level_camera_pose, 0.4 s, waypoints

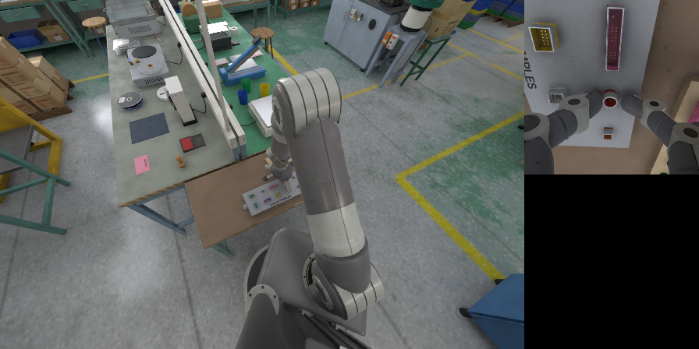R 116 840 447, 17 98 8, -43 0 90, 19, tips 0 -22 175, 30 101 173, 0 20 178, -30 101 173. Base. Head 20 60. Camera 884, 0 87 50, 100 0 0
R529710362517598508457500590019t500500500i500500500m500500500r500500500 B500500500 E500500

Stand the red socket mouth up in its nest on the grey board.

R530706363517598508457500590031t500492502i500522485m500504501r500522485 B500500501
